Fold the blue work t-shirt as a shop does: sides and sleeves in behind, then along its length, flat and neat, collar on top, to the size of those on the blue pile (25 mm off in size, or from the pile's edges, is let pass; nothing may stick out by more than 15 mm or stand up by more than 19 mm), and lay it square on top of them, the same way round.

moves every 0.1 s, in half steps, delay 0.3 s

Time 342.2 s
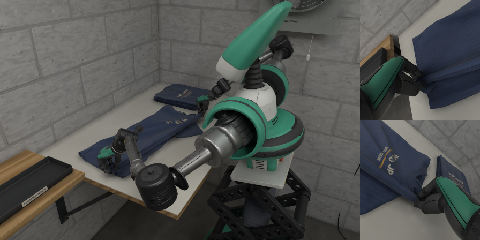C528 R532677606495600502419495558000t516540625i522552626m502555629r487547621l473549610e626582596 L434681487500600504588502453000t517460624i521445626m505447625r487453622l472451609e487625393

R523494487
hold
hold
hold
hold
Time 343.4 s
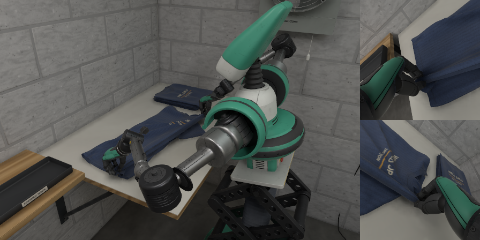C528 R535677604495600501419495558000t516540625i522552626m502555628r487547621l473549610e627580595 L438681484500600504588502453000t517460624i521445626m505447625r487453622l472451609e489623390

R502496498500498498500 L496496498 B495501497
R500496498 L494496496 B494501497
R500496498 L494496496500498502500 B494501497
R498496498498500496500 L492496498 B494501497
R494496500 L490496499 B492502496
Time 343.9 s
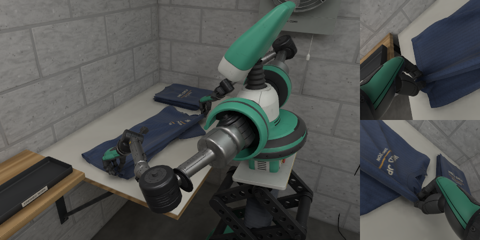C528 R535677604495600502419495558000t516540625i522552626m502555629r487547621l473549610e629581594 L438681485501600504588501453000t517460624i521445626m505447625r487453622l472451609e490624390

R494496500 L490496499500498500500 B491502495
R494494500500498498500 L490496499 B491502495
R492494502 L490496499500498502500 B491502495
R488496503 L486496501 B491502495
R486496503498498498500 L486496501500498502500 B490502495
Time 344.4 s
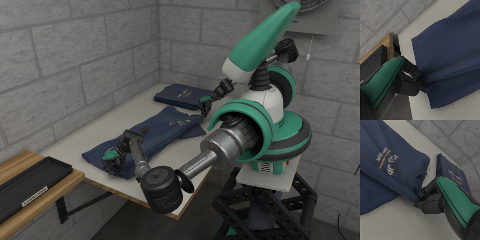C528 R536677604495600501419495559000t516540625i522552626m502555629r487547621l473549610e632585594 L438681485501600504588501453000t517460624i521445626m505447625r487453622l472451609e490625390

R486494505 L486494501500496500500 B489503494
R486494505500498498500 L486494499 B489503494
R482496503 L484496499500498502500 B488503494
R480496505500498498500 L484498501500498502500 B488503494
R480494507500498498500 L484494503 B488503493
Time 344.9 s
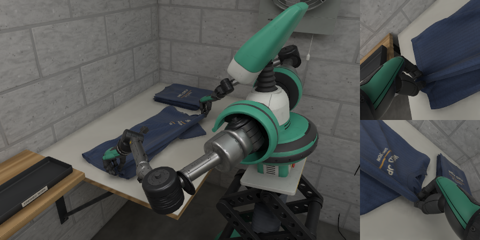C528 R536677604495600501419495559000t516540625i522552626m502555629r487547621l473549610e636593592 L438681485500600504588501453000t517460624i521445626m505447625r487453622l472451609e491626391

R480494507 L482494501500498502500 B487503493
R480494507500498498500 L482496501500496500500 B487503493
R480492507500498498500 L484494501 B487503494
R478494507500498498500 L482496501502498502500e493496512 B487503493
R476494507500498498500 L482496501502498502500 B486503493
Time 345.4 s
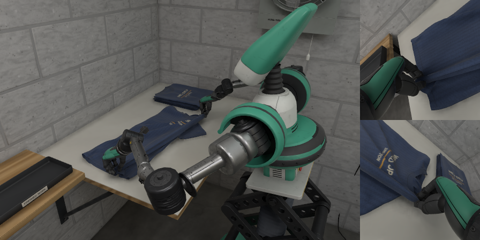C528 R536677604495600501420495559000t516540625i522552626m502555628r487547621l473549610e644615588 L438681485500600503588501452000t517460624i521445626m505447625r487453622l472451609e493627392

R478492507500498498500 L482496501500496502500 B487503493
R478492507500498496500 L482496501 B487503493
R477492509500498498500 L480494503500498502500 B486503493
R479492509500498498500 L480496503500498500500 B486503493
R480492507500498498500 L484494501500496500500 B487503493
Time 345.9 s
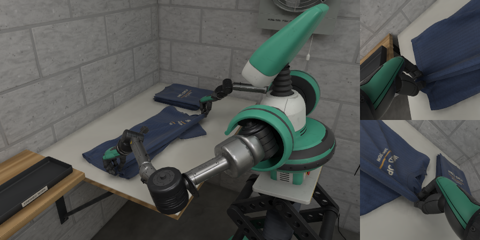C528 R537677604495600501420495559000t516540625i522552626m502555629r487547621l473549610e644634581 L438681486500600504588502453000t517460624i521445626m505447625r487453622l472451609e494628393

R479492509500498498500 L484496501 B487503493
R479492509500498498500 L482496501500498502500 B487503493
R481490509502498498500 L484494501500498502500 B487503493
R483492509502498498500 L484494503500498502500 B487503493
R483492509500498498500 L484496501502496502500 B487503493
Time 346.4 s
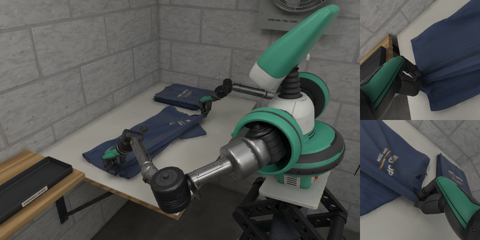C528 R536677604495600500420496559000t516540625i522552626m502555628r487547621l473549610e643642574 L438681486501600504588501452000t517460624i521445626m505447625r487453622l472451609e496629395

R483492509 L484496501 B488503494
R483490509500498498500 L486496501500498500500 B488503494
R485490509 L484494501 B488503494
R486490507 L486494501500498502500 B489502494
R486490507502500498500 L488494501 B490502494
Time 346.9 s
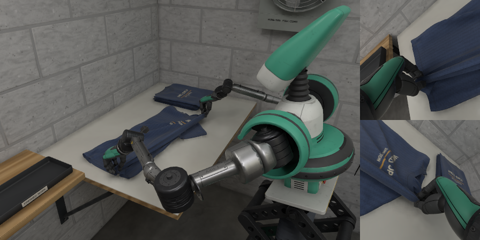C528 R537677604495600501420495559000t516540625i522552626m502555628r487547621l473549610e641645568 L438681486500600504588502452000t517460624i521445626m505447625r487453622l472451609e498629396

R489492509500498498500 L488494501500496502500 B490502494
R491490509 L488494501 B490502495
R492490506 L490494501 B491502496
R494490506502500498500 L492494500 B491502496
R492490504 L490496499500498500500 B492502495
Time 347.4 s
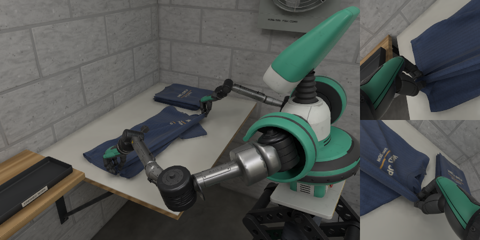C528 R537678605495600500420496559000t516540625i522552626m502555629r487547621l473549610e639646563 L438681487500600504588502452000t517460624i521445626m505447625r487453622l472451609e500630397

R496488504 L492494498 B493502496
R498490504500500498500 L494494500 B494502496
R500490504 L496496498500498502500 B494501497
R502490504500500498500 L496494498 B494501497
R504490502 L498494498 B495501498
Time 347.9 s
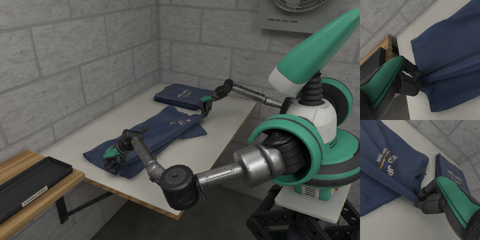C528 R537678605495600501420495560000t516540625i522552626m502555629r487547621l473549610e638646559 L438681487501600504587501452000t517460624i521445626m505447625r487453622l472451609e502630399

R504488500 L498492498 B496501498
R506490500500500496500 L498494498 B497501498
R508490502 L500494498 B498501498
B498500499
R512490497
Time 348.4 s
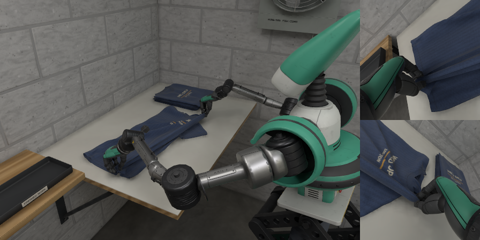C528 R537678605495600501420495560000t516540625i522552626m502555629r487547621l473549610e637646557 L438681487500600503587502451000t517460624i521445626m505447625r487453622l472451609e503630399

R514490497
hold
L502496496
hold
hold
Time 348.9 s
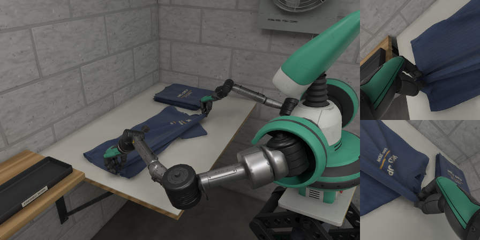C528 R538678605495600501420496560000t516540625i522552626m502555629r487547621l473549610e636646556 L439681487500600504587502451000t517460624i521445626m505447625r487453622l472451609e503630399

R513476491500500500500 L512494493
R521476487 L519494491
R531484484 L521494489500502500500
R535488484 L521494487
R535488484 L521494487
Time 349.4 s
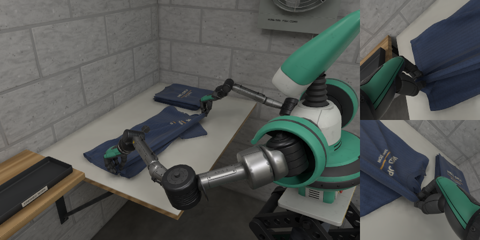C528 R537676604494600501420495559000t516540625i522552626m502555629r487547621l473549610e637646556 L439682487500600504587502451000t517460624i521445626m505447625r487453622l472451609e503630399

R535488484 L521494489500502500500
R535488484 L521494489
R533488484 L521494487
R533488484 L521494487
R533488484502500496500 L521494487500502500500
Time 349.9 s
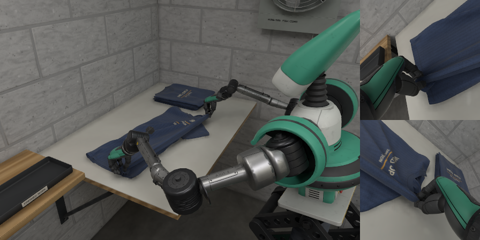C528 R543676601494600501420495559000t516540625i522552626m502555629r487547621l473549610e643646556 L444681485500600503586501450000t517460624i521445626m505447625r487453622l472451609e504630395

R533488484 L521496489
R533488484 L521494489
R535490484 L521494489
R535490484 L521494489502502500500
R533490482 L521494489
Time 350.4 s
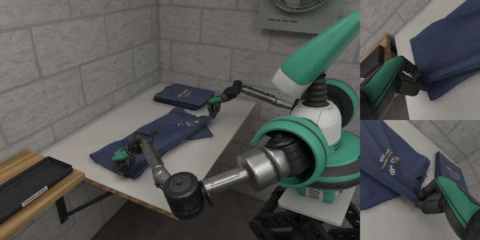C528 R548677598495600502420494559000t516540625i522552626m502555629r487547621l473549610e649646556 L449681483501600503586501449000t517460624i521445626m505447625r487453622l472451609e505630391

R533488482 L519494487500502500500
R533488482500502496500 L519494487
R533490484 L521494489
R533490484 L521494489500502500500
R533490482 L521494489
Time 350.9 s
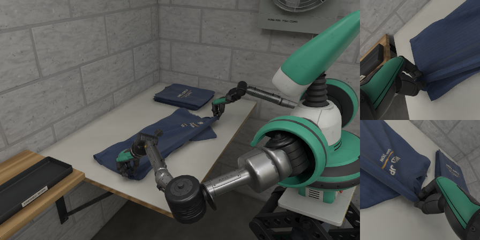C528 R554677595495600502420494559000t516540625i522552626m502555629r487547621l473549610e656645555 L453681481501600503585501448000t517460624i521445626m505447625r487453622l472451609e506629387

R533490482 L521494489
R535492484 L521496487
R535492482 L519496487500502500500
R533490482 L519494489
R533490482 L521494489
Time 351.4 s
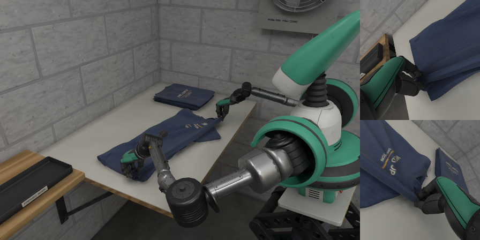C528 R559677593495600503420494560000t516540625i522552626m502555629r487547621l473549610e662644555 L458681479501600503585501447000t517460624i521445626m505447625r487453622l472451609e507629383

R531492482 L519494489
R523492487 L513494491
hold
R514490493
hold
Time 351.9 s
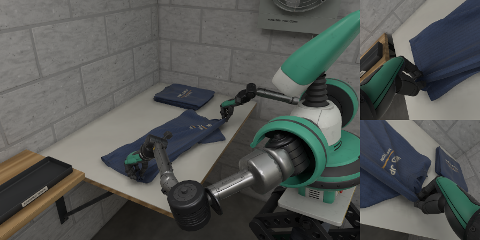C528 R564677590495600503420494560000t516540625i522552626m502555629r487547621l473549610e669640554 L462681477501600503584501446000t517460624i521445626m505447625r487453622l472451609e508628380

hold
L504494496500500500500
hold
L504496496
R517492491500500496500 L508496496500502500500
R525492486 L516496493
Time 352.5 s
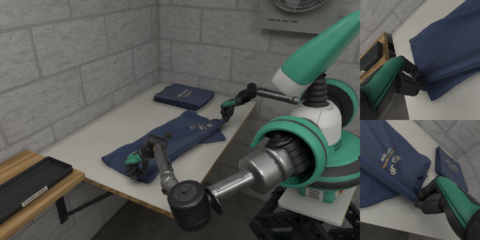C528 R564677590495600503420495560000t516540625i522552626m502555629r487547621l473549610e669640554 L462681477502600503584500446000t517460624i521445626m505447625r487453622l472451609e508628380

R533492484498500496500 L519494491
R535492484498500496500 L521494491502502502500
R533494484 L521494491
R533494484498500494500 L522494493500502500500
R533492484 L520494493500502500500
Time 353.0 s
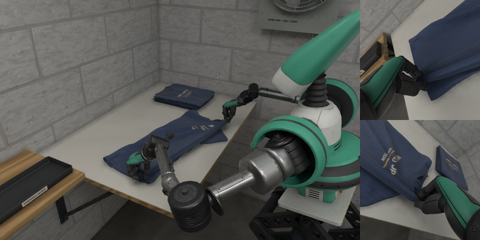C528 R567677588496600502420495559000t516540625i522552626m502555629r487547621l473549610e672638554 L464681476502600503584500445000t517460624i521445626m505447625r487453622l472451609e508628379

R533494484498500496500 L520494493500504500500
R533494482498500496500 L519496491
R533494482e522458501 L521496491500502500500
R535494484498498496500e522450501 L522496493500502500500
R533496484498498494500e518444503 L520494493500502500500
